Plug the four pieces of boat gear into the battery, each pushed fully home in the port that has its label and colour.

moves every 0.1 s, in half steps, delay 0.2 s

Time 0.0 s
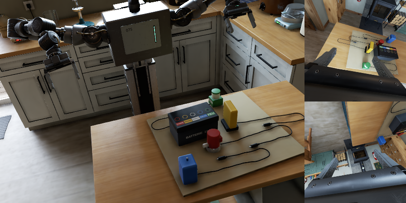C536 R381654516532569435593491536110e309613596 L593638572520564426404499474110e607606676

hold
R501512494501498498500
R503530484503494497494
R513552477508486493500
R526568472512474488489
R547576475516462483500
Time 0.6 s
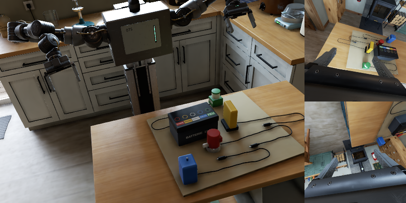C536 R381657515534570437592490538110e308617594 L594638572520564426404499474110e607606676

R565576484517454482495
R581572491516450481500
R589562497513450482495
R598550501508454482500
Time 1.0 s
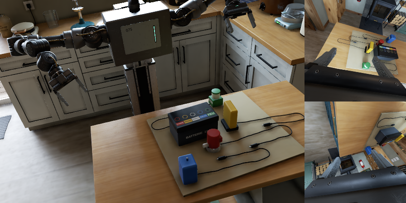C536 R392674509558570459575473561094e308630583 L593637572520564426404499474110e607606676

R607540503503458484495
R613530504497468492500
R617522504489478499494
R619510504484484501500
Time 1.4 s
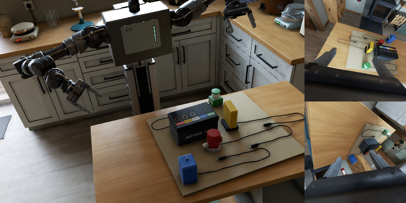C536 R414684510576563485547462580084e316653565 L593637572520564426404499474110e607606676

R620504507481486502495
R617498508483486503500
R618496511483486503494
R619496513481486502500e596504430
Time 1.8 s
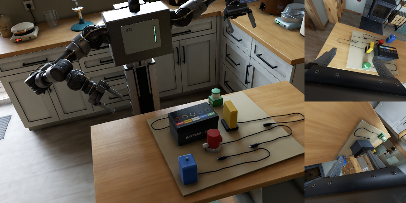C536 R439687511577563487537472588073e333667547 L593638572520564426404499474110e607606676

R620500518481486502495e597496437
R618504521481486502500e603502444
R617510523483486503500
R614518526483486503500
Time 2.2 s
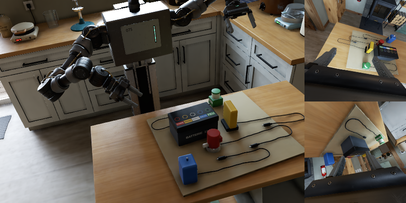C536 R464686514577563488528485595062e354669531 L593638572520564426404499474110e607606676

R614526530484488501500
R609534531487490500500
R607540532491494500500
R601546529496496500500
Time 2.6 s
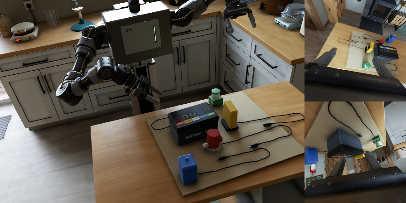C536 R485690518577563488520495598062e378672523 L594638572520564426404499474110e607606676

R591550527
R577552520
R560550514
R541544508500502500500
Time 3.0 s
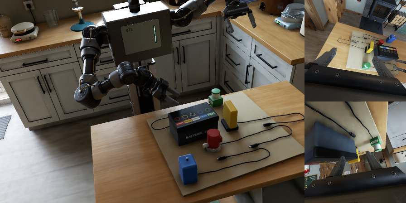C536 R509700525577563488516500599062e398680524 L594638572520564426404499474110e607606676

R525536503
R513524500
hold
hold
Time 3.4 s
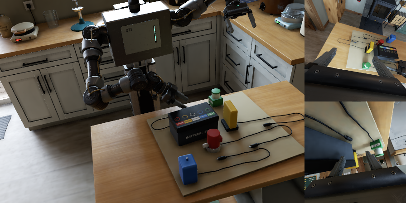C536 R517709527577563487516500599062e406686527 L594638572520564426404499474110e607606676

hold
R500504500
R507524499
R517548497
R522560495499500502500
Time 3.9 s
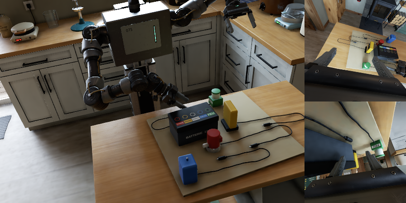C536 R518710527577563487516500599062e407688528 L593638572520564426404499474110e607606676

R523560497
R519548498
R514538498
R510526498
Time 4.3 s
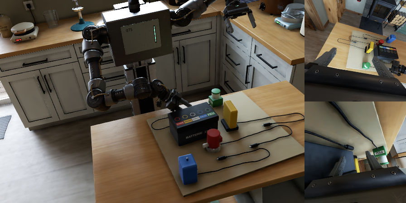C536 R522721526576564487516500599062e409694532 L593638572520564426404499474110e607606676

R507520499
R503510499
R500502500500500500460
R496500498500500500460
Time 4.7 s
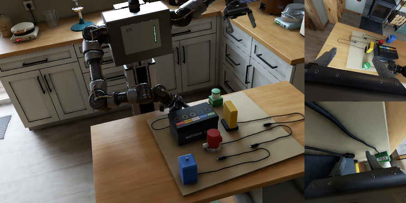C536 R524727526576564487516500599062e410697534 L593638572520564426404499474110e607606676

R496500498500500500460
R496500500500500500460
R497498501500500500464
R498500499
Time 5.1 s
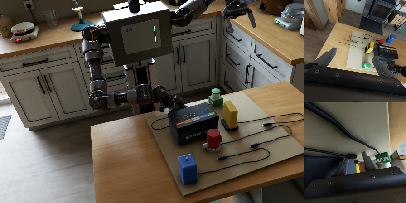C536 R524728525576564487516500599036e409697535 L593638572520564426404499474110e607606676

hold
hold
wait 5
R497478503
R496454505503502499500
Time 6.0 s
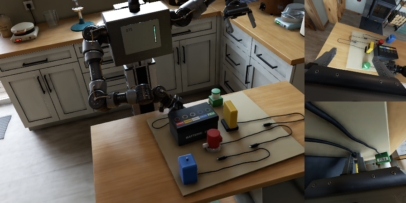C536 R524728525576563487516500599013e409697535 L593638572520564426404499474110e607606676

R497430507512510499500
R498424508525518498500
R502430505540530499500
R504446502552540497500
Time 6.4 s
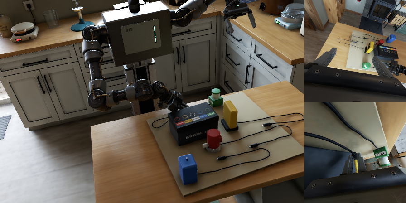C536 R523720526576563487519497598013e410693532 L593638572520564426404499474110e607606676

R506456501558546498500
R509460500558546498500
R510460498558546498500e523448480
R512460497558548498500e515434472
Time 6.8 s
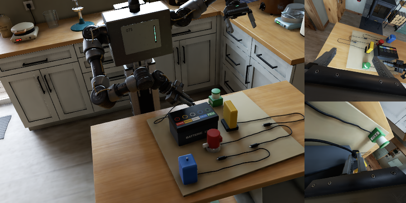C536 R524707527574566490543464583013e416687529 L594638572520564426404499474110e607606676

R513462495557548500500e516432474
R518466495557548500500e520438481
R522468490555550499500e522442486
R523470484555550501500e523444489
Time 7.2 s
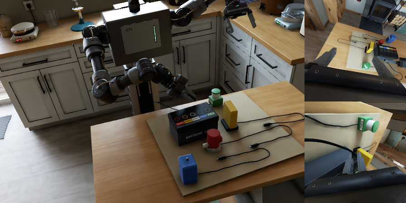C536 R526699526572569493565437543013e421675525 L593638572520564426404499474110e607606676

R520474476555550501500e525456494
R515478472555550501500e520462496
R511478467555552501500e515464496
R505478465554552503500e513458495
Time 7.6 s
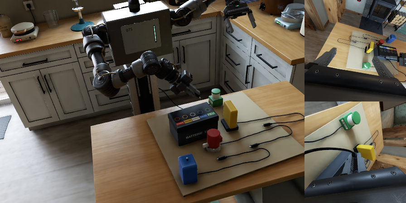C536 R531693523569572496571430491013e426664522 L594638572520564426404499474110e607606676

R503480464553552505500e512460497
R503480464553552505500e512456497
R503482466551552504500e514458498
R502484463550552506500
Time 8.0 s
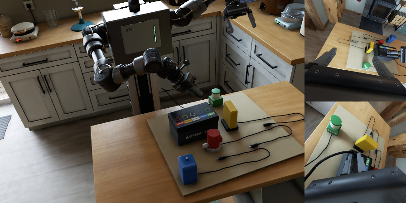C536 R532689516567574499559446440013e429656521 L593638572520564426404499474110e607606676

R504490462548552505500
R508498464544548505500
R516512470537540506500
R520524476529532504500
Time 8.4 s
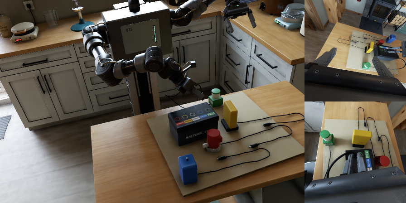C536 R533686508564576502531476408013e433649522 L593638572520564426404499474110e607606676

R520530485516520503500
R517528492506508501500
R510518498
hold
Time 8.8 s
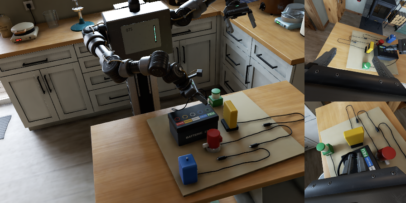C536 R537690503563578504509498400013e440648525 L594638572520564426404499474110e607606676

hold
hold
hold
R499508502502502501500
R498516504
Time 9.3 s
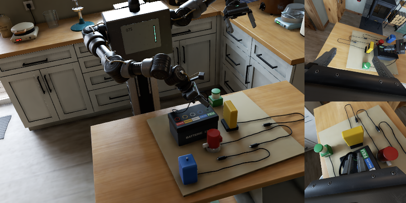C536 R538692503563578504508498400013e441649526 L593638572520564426404499474110e607606676

R498518504
R497514501
R500516500
R500520500
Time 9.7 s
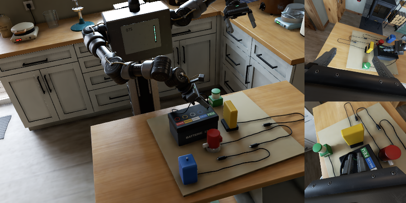C536 R538695503562578504507499400013e441650526 L594638572520564426404499474110e607606676

R500524500501500503500
R497530501502500505500
R499536502501500507500
R499540502500500509500
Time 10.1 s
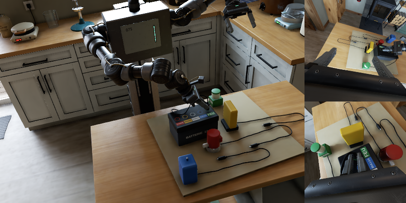C536 R538697503563577504507499400013e441652526 L593637572520564426404499474110e607606676

R499538502
hold
hold
hold
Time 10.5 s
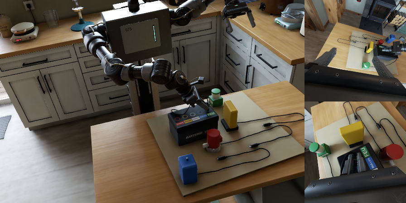C536 R538698503563577503506498400013e441653526 L593637573520564426404499474110e607606675

R500522500502500505500
R501510498504500502500
R503502499
R503498499
R503496499
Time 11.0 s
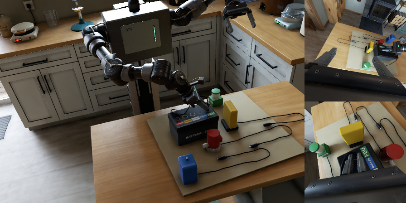C536 R538698503563577503507499400013e441653526 L593638572520564426404499474110e607606676

hold
R502496501498500499500
hold
hold
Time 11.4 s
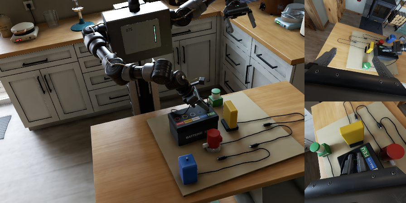C536 R538698503562578504507500400013e442652526 L593637572520564426404499474110e607606676

R501496498501500498516
hold
hold
R499500502
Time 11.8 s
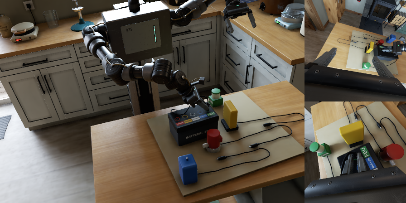C536 R538698503562578504507499400013e442652526 L593637572520564426404499474110e607606676

R496500500
R480488500
R463476505
R453470531e441506475
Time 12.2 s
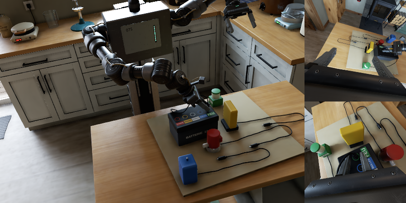C536 R539697503563578504507500400029e441652526 L594638572520564426404499474110e607606676

R451470563e431500473
R456478594e432490475
R454486609500500500504e441486479
R432490594e426482479
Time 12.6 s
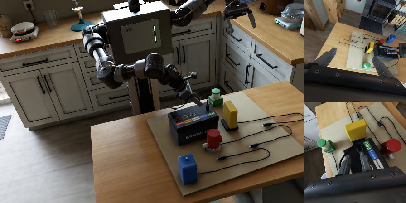C536 R530692509563578503506499400029e430653522 L593638572520564426404499474110e607606676

R405490566502502501504e413482479
R386488531502510501500e398466482
R378486507501518503504e390462486
R374480490501524503500e386458494
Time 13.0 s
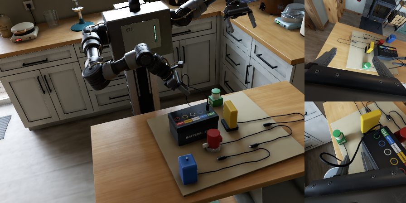C536 R519689526563578502505498400036e414650517 L594638572520564426404499474110e607606676

R378476483504526502503e385452502
R380472478502526501500e382452512
R381468476502526501503
R388470475502526501500e395458527
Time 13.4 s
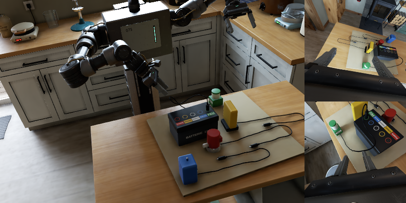C536 R491685527562578492489499401043e391641516 L593638572520564426403499474110e607606676

R396466472500524500500e396450534
R412472477500518500500e407466534
R427476482500514500504
R445482486500508500500
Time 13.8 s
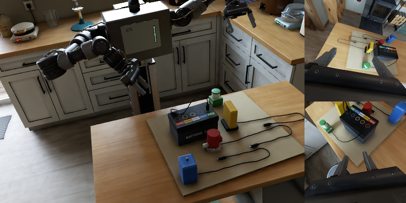C536 R467679522560578481471500404046e368632521 L593637572520564426404499474110e607606676

R461486489
R481492493
hold
hold
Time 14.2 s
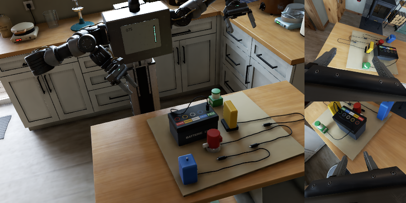C536 R455675519559578478464500407050e355630527 L593638572520564426404499474110e607606676

hold
hold
B500500499
B503500490
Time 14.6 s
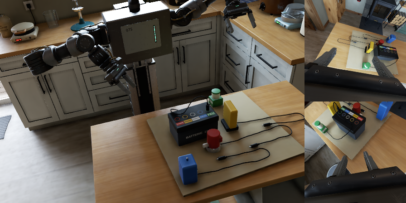C536 R454674519558578478464500407050e354630527 L594638572520564426404499474110e607606676

B508500474
R496502498500502500500 B513500456
L496502489 B516499443
B518499435
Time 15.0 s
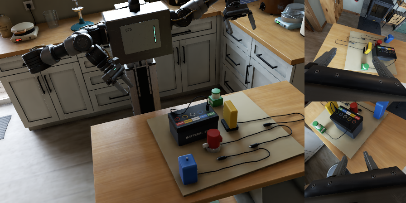C536 R450674518558578475462499408050e351630529 L592637567517564425403499477110e609606669

R496500498 B520499433
B518499438
B516499446
B511499461
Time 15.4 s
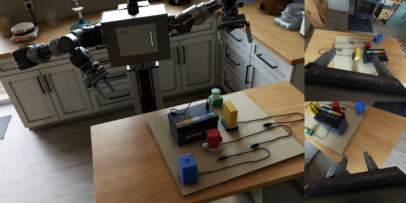C536 R426675513551578464443500418050e333630543 L574638532502564423400499497110e612605635

B506500480
R503498503 L504498506
R505496504
hold
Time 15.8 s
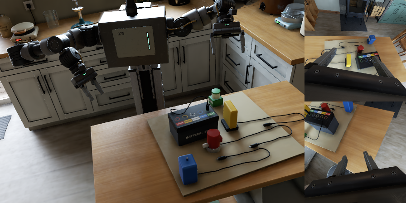C536 R414675513548578459435500424050e323630554 L563638516495564424400499507110e610605611

hold
R499502497
L498500499
hold
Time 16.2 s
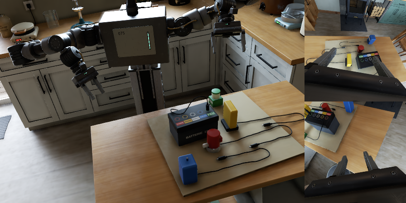C536 R415674513548578459435500424050e323629553 L564638518495564423400499506110e611606611

hold
hold
hold
L510516492501500503496
